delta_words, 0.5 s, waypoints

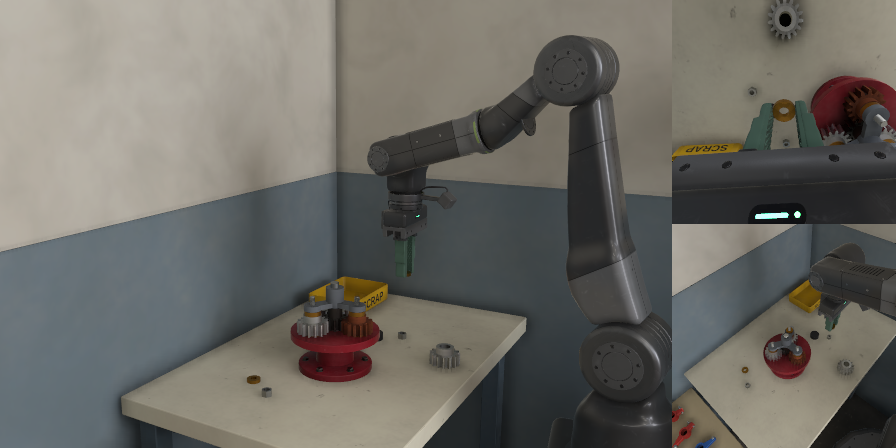R 132 373 1308, 0 100 0, -48 0 -88, 24. Base. Camera 1347, 0 21 98, 100 1 0

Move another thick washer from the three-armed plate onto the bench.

R right 21 down 111 away 19 tipaway 1 close 23 B500500500
